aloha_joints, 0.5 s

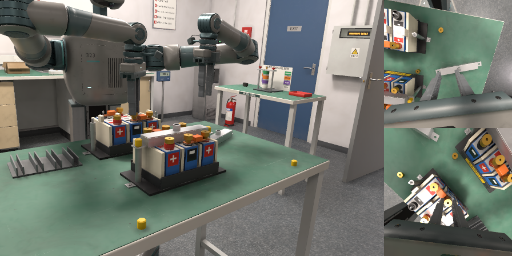R joints 106 13 -91 119 -75 84 -128, 427 33 148, 0 1 -100, 80 -60 -1, 25. L joints 102 64 -77 130 -70 105 -80, 425 320 202, 0 0 -100, -50 87 1, 44. Torso joints 649. Base. Camera 1440 -287 378, -85 46 -26, 47 88 5
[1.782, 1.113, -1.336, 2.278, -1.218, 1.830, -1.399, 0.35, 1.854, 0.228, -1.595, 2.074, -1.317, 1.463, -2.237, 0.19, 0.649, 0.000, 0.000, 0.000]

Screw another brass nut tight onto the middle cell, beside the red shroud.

[1.781, 1.113, -1.337, 2.277, -1.218, 1.830, -1.400, 0.35, 1.972, 0.211, -1.718, 2.074, -1.262, 1.338, -0.983, 0.07, 0.649, 0.000, 0.000, 0.000]
